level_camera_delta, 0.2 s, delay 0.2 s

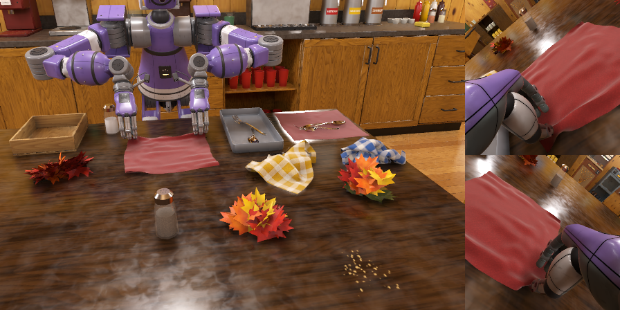R -336 470 1128, 0 100 0, 23 0 -97, 21, tips 15 29 124, 21 65 125, 4 65 125, -12 65 121. L -123 470 1167, 0 100 0, -13 0 99, 21, tips 15 -29 124, 21 -65 125, 4 -65 126, -13 -64 122. Base. Camera 1258, 0 44 90, 100 0 0

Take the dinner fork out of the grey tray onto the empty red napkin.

R500497499500500500502t500499500i500501500m500501500r500501500 L500497500500500500501t500501500i500499500m500500500r500499500 B500500500
